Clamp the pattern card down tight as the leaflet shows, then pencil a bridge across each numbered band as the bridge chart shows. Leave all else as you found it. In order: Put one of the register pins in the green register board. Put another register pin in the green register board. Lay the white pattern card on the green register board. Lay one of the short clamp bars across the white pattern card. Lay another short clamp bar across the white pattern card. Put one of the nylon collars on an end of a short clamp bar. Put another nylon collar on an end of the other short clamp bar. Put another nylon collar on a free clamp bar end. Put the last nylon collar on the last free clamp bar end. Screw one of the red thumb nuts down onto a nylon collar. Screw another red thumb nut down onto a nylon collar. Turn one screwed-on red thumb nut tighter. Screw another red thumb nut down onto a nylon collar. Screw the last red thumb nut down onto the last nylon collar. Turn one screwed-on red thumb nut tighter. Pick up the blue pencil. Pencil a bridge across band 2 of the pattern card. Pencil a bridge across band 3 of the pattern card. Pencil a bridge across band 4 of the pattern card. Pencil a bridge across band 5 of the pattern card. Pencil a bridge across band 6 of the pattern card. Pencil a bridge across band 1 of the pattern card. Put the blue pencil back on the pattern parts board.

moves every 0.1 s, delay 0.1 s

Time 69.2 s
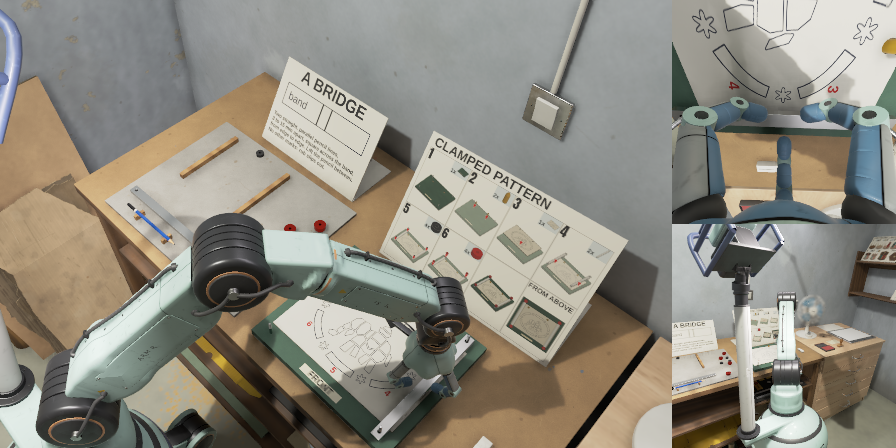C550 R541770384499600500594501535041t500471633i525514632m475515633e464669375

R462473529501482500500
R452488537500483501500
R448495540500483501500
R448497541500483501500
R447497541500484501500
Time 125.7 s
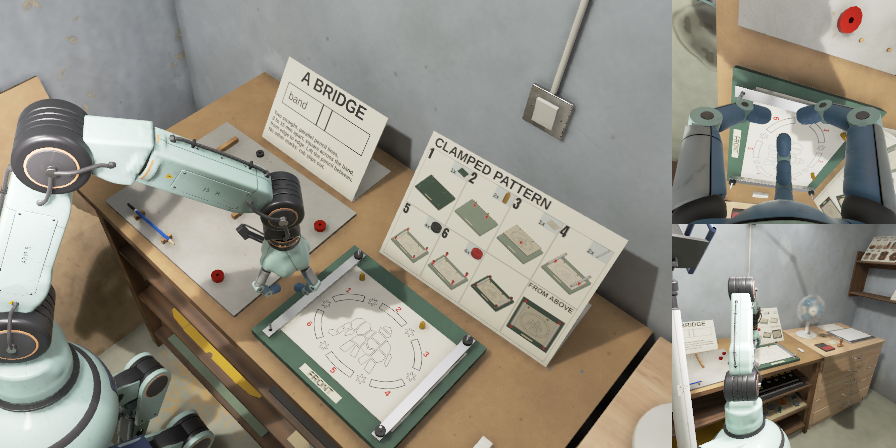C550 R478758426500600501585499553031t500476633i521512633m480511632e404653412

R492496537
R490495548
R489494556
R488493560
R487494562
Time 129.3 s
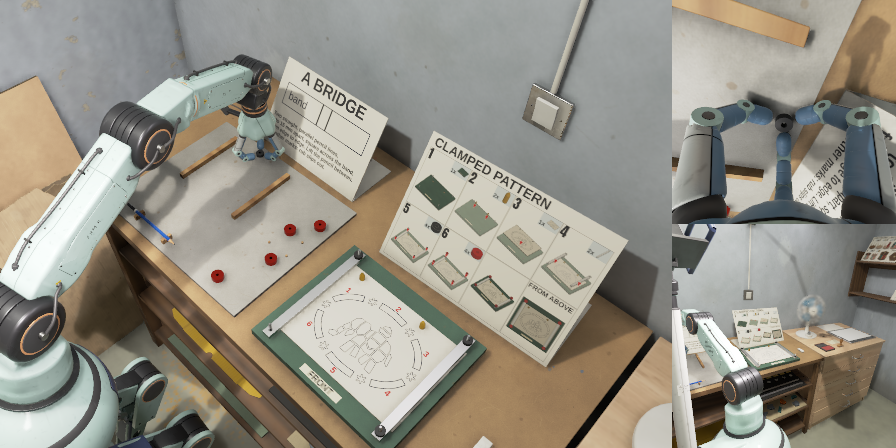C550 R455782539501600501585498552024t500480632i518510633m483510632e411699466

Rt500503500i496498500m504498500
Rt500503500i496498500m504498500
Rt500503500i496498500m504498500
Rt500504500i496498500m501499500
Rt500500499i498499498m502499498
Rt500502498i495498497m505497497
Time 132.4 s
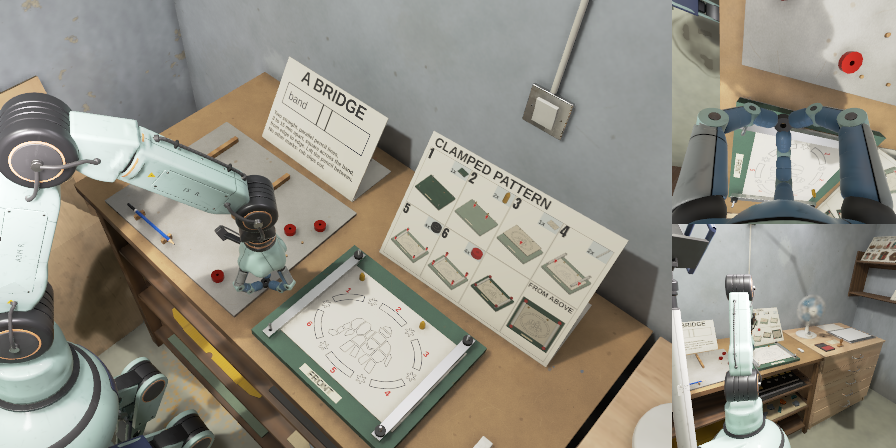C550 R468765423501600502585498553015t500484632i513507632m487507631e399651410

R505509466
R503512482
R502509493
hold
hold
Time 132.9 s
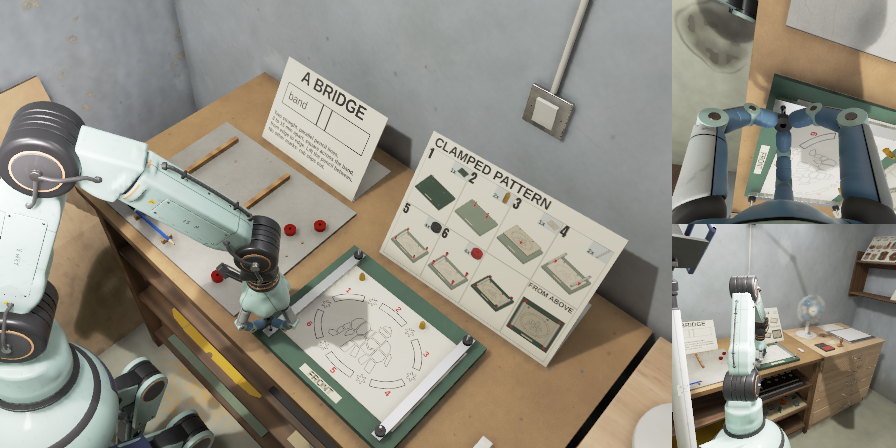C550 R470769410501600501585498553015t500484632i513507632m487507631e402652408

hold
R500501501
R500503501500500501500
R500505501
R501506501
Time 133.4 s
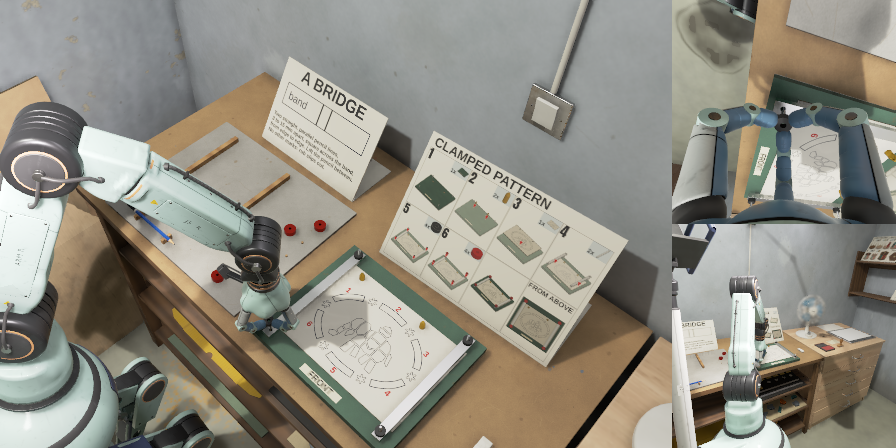C550 R470770411500600501585499553015t500484632i513507632m487507631e403653408

R500505500
R500505500
R500506500
R500506500
R500505500
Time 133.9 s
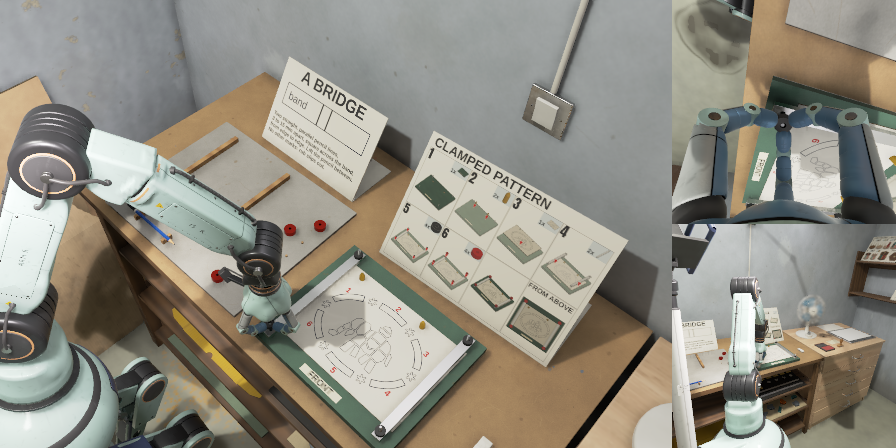C550 R470773411500600501585499553015t500484632i513507632m487507631e405653409

R500505500
R500505500
R500505500
R500505500
R500504500
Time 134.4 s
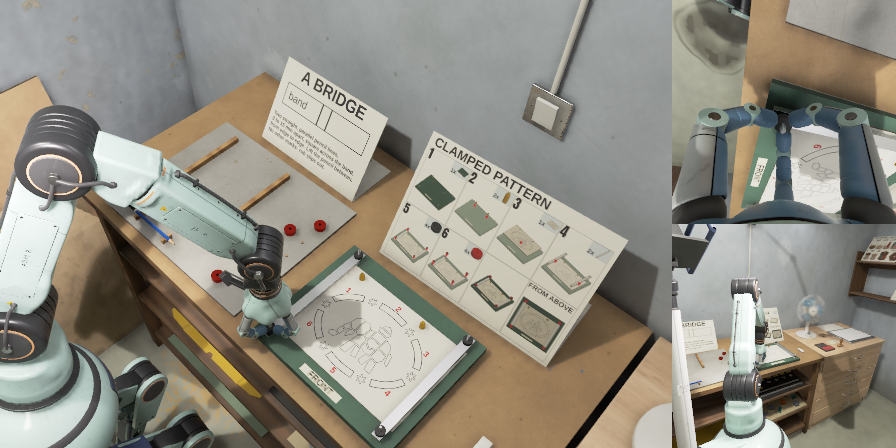C550 R470776411500600501585499553015t500484632i513507632m487507631e407654409

R500503500
hold
hold
Rt500502499i497498499m503499499
Rt500499500i499500500m501500500
Rt500498500i502501500m498501500
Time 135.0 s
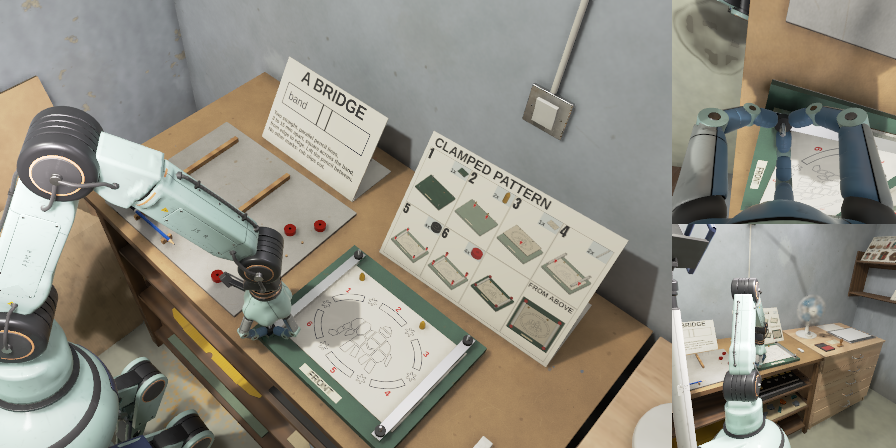C550 R470777411500600501585499553016t500483632i513507632m487507632e407655409

Rt500496500i504502500m496502500
hold
hold
Rt500498500
Ri502501501
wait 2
R500489500500496500500t500494501i508505501m494503500
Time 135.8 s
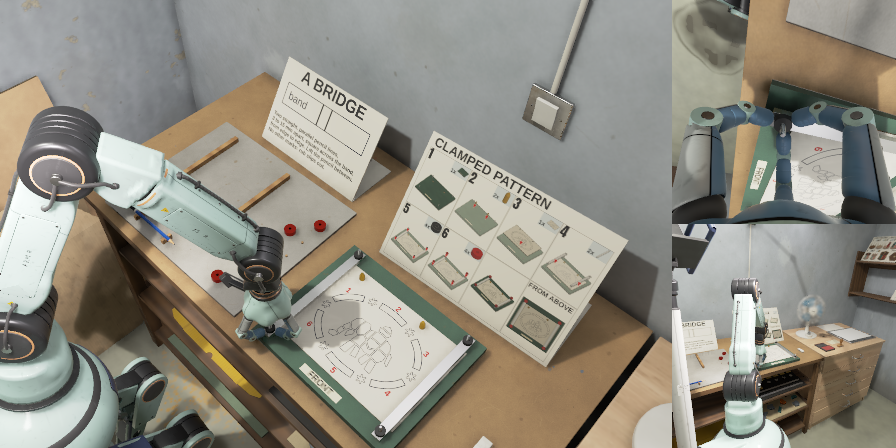C550 R470777411500600501585499553023t500479631i516509631m483509632e407655409

R501477503500491500500i510506501m494504500
R505471515500484500500i506504501m494504501
R510471530500479501500
R516479545500477501500i499500500
R519490555500477500500i499500500
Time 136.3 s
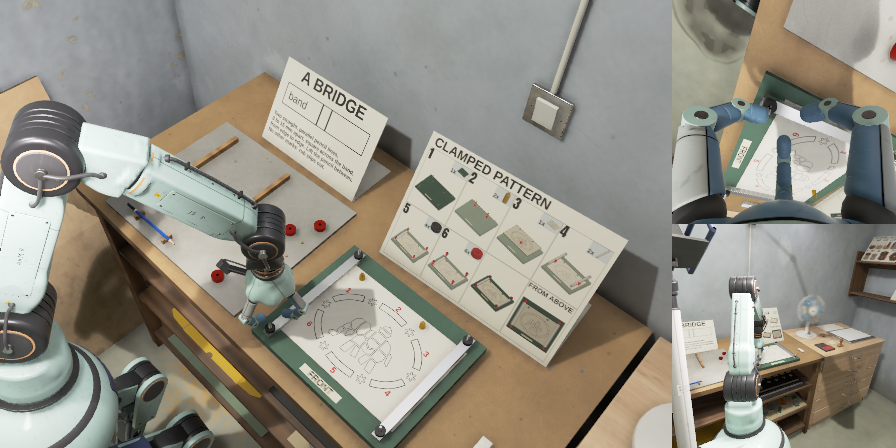C550 R473764419500600501569500573039t500473632i525514633m477513632e403653411

R521496561500476500500
R521498561501476500500
R521500561501476500500
R521502560501477500500
R521505561501477500500
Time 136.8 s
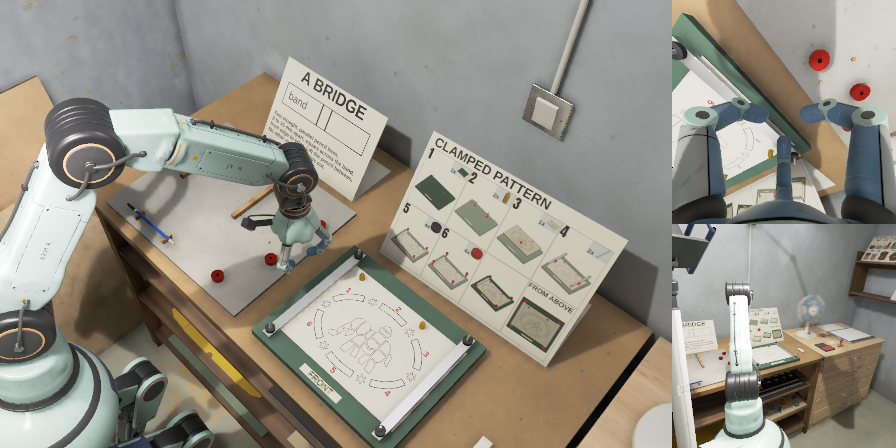C550 R484762452499600500530501595039t500473632i524514633m476514633e414663423

R520508559501477499500
R517516551501477499500
R513523539501478500500
R508526522501483500500
R504523508501489499500
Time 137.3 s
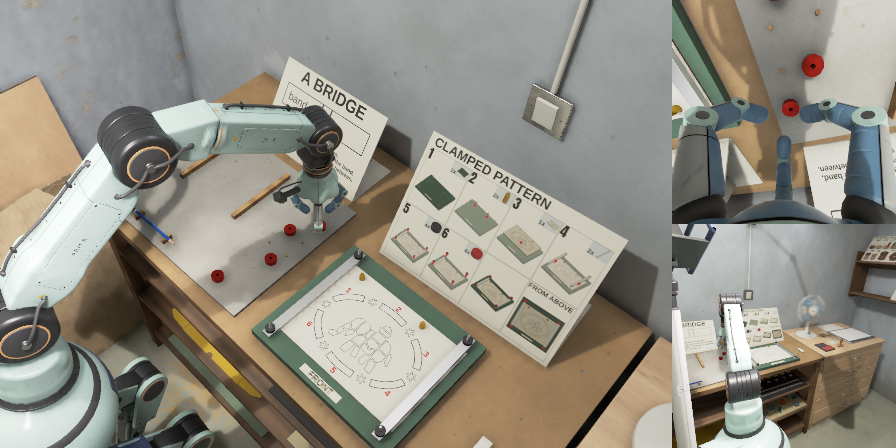C550 R493770479499600499488501599039t500473632i524514633m476514633e425679436

R501513501501495499500
hold
hold
R500500500
R500501500
R499508500
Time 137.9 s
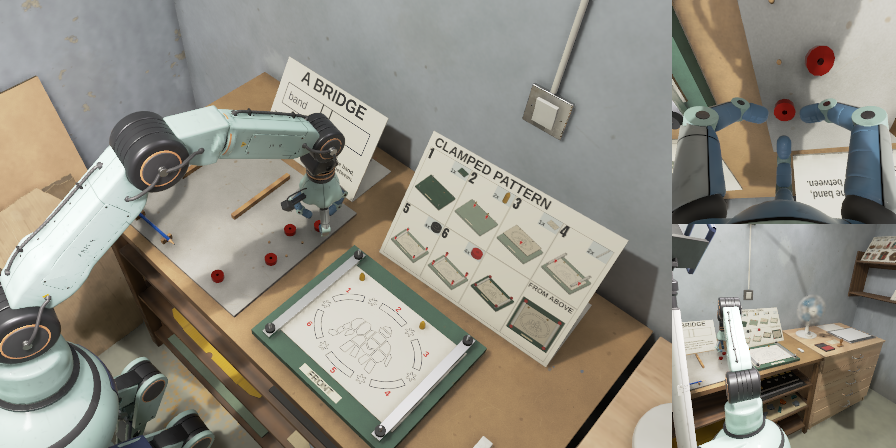C550 R493775480500600500482500598039t500473632i524514633m476514633e426680436

R499515500
R499517500
R499515499
R500508500
R500502500
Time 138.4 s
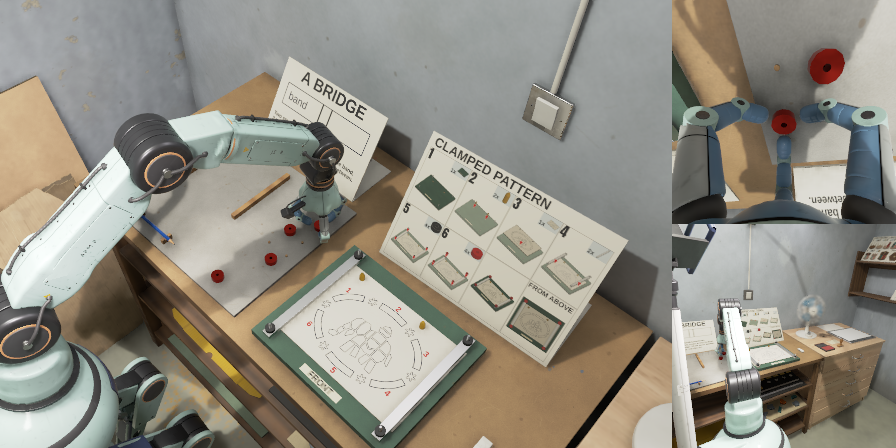C550 R493782479500600500482500598039t500473632i524514633m476514633e427683437

hold
Rt500505501i496497500m504498500
hold
Rt500504500i496498500m504497500
Rt500503500i495498500m504497500
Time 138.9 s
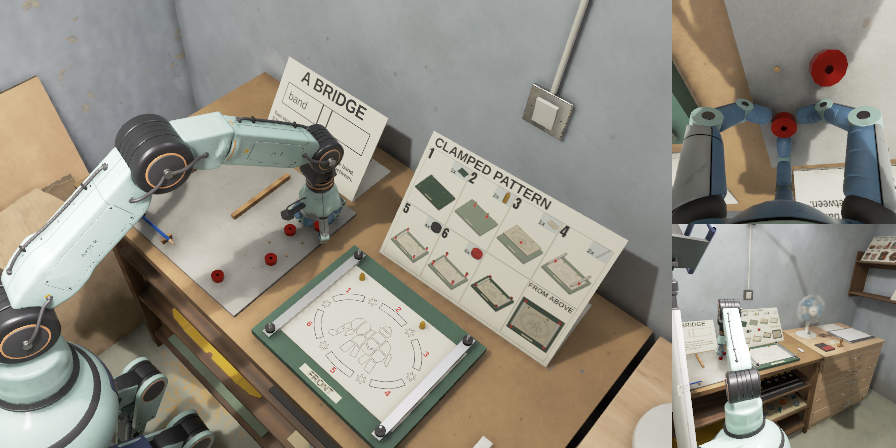C550 R493782480500600500482500598030t500477633i520511633m480512633e427683437

Rt500503500i495498500m504497500
Rt500503500i496497500m505498500
Rt500504500i498499500m502499500
Rt500500499i498498498m503499498
Rt500502497i494497496m506497496
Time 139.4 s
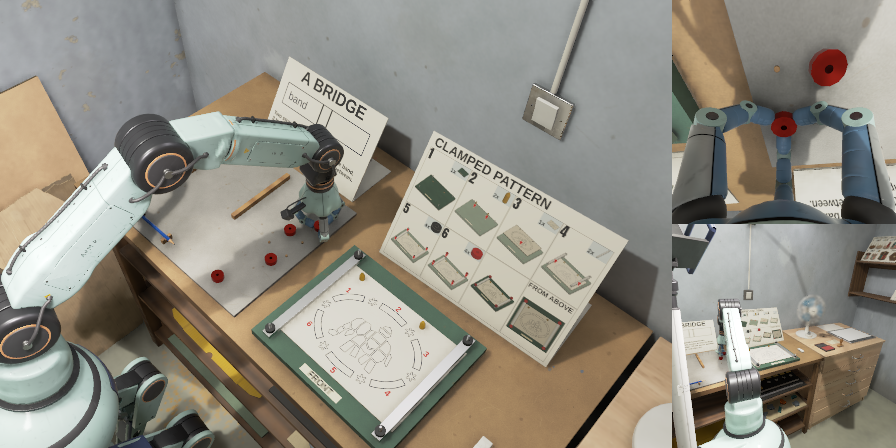C550 R493782479500600500482500598024t500480633i517510633m483510633e427683437

Rt500504496i491495494m508495494
Rt500505497
hold
hold
R500489500501495500500m507497497
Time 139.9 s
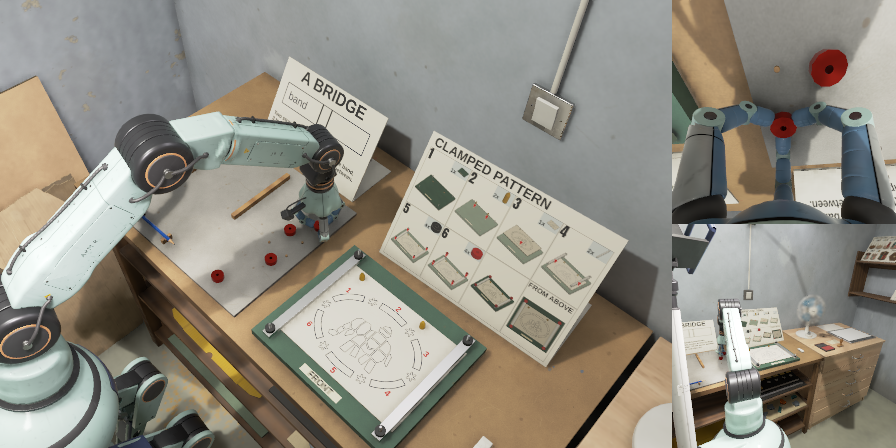C550 R493782480500600500482500598022t500480632i516509632m484508632e427683437

R500477498501490500500
R497465489500484500500
R493461479500478500500
R487467463500475500500
R483479449500475500500
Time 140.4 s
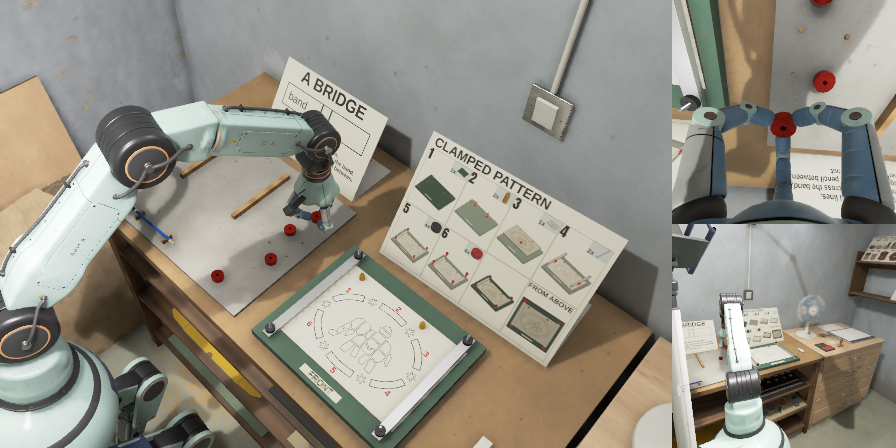C550 R490766470500600501451499587022t500480632i516509632m483508632e420671430

R480489441499475500500
R480495440499476501500
R480498441499477501500
R479501440499477500500
R479503440499476500500
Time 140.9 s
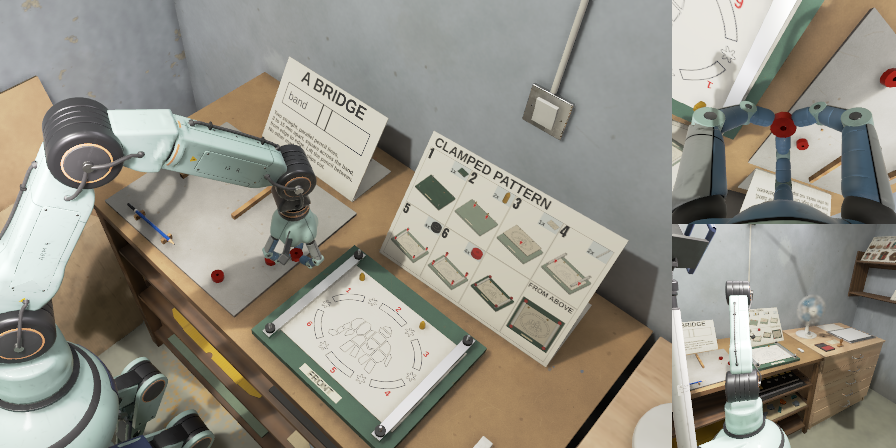C550 R479763438500600500418500557022t500480632i516509632m484508632e407657416

R480505441499477500500
R482506446499479501500
R484506453499482501500
R489509468499485500500
R493511483499489500500
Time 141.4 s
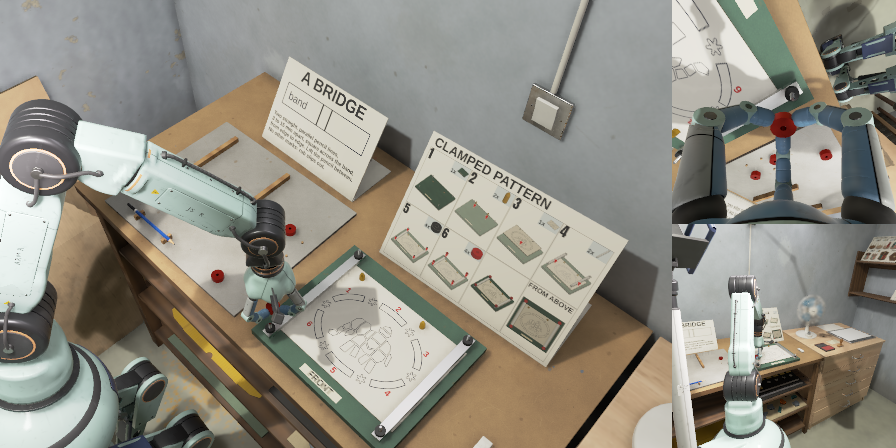C550 R470766412500600500403500523022t500480632i516509632m483508632e401652409

R497508493
hold
R501500500500500500500
Rm508497496
R500500500
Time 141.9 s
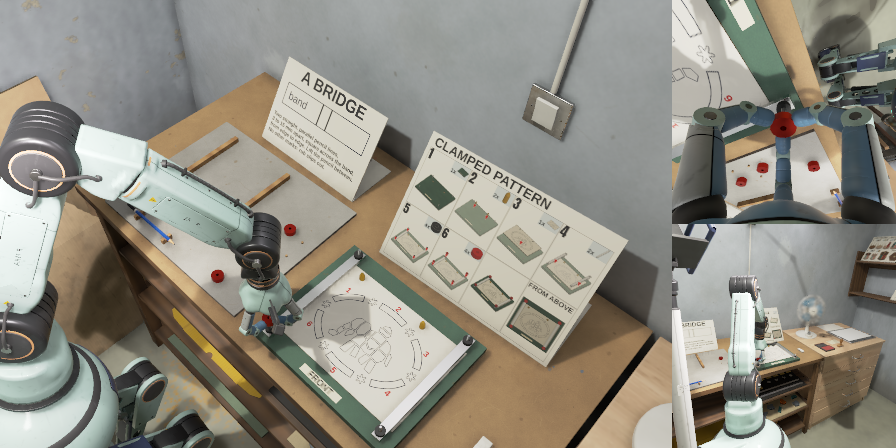C550 R470768410500600500402500519022t500480632i516509632m484508632e402652408

R500501500
R500502500
R501504499
R501506499
R500506500
R499505500
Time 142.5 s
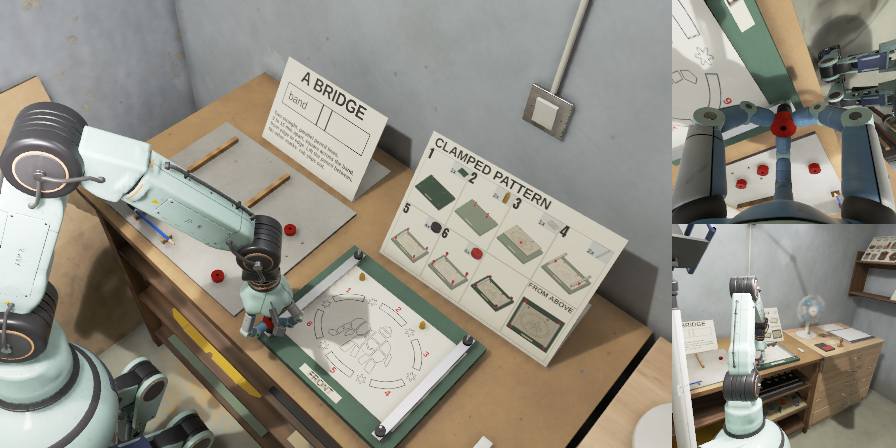C550 R470770410500600500402500519022t500480632i516509632m484508632e403653408

R500505500
R500507500
R500499500
hold
hold
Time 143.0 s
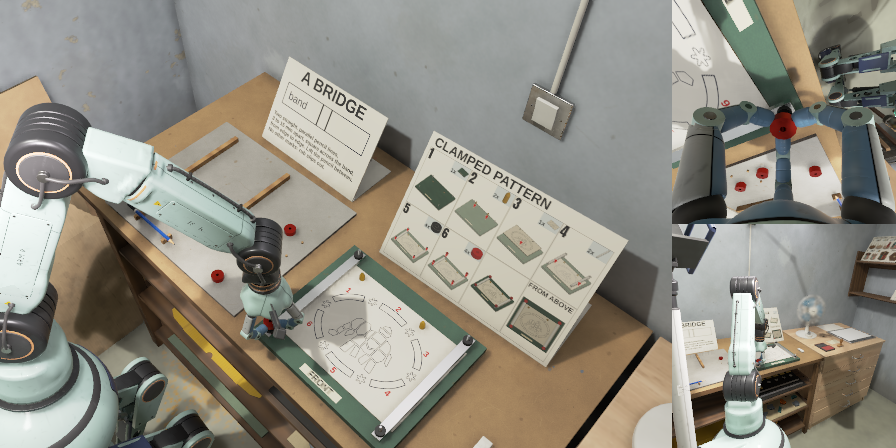C550 R470770410500600500402500519022t500480632i516509632m484508632e403653408

hold
hold
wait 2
R500497500
hold
R500501500
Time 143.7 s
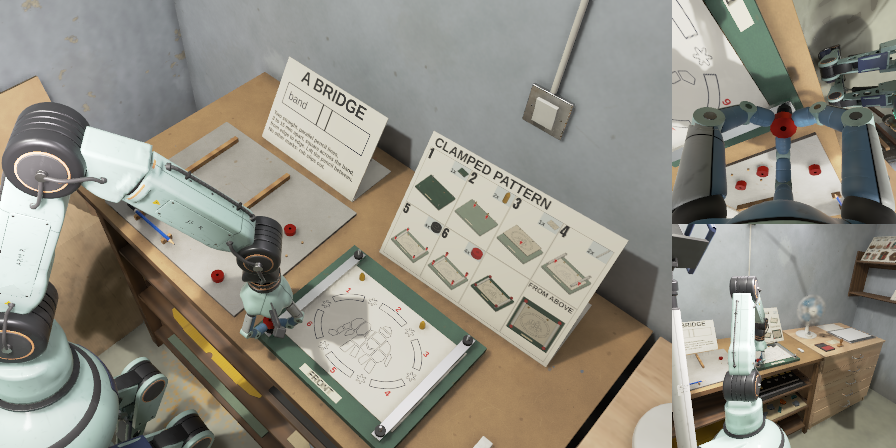C550 R470770410500600500402500519022t500480632i516509632m484508632e403652408

R500504500
R500505500
R499506500
R499507500
R500500500i493496497m507498497
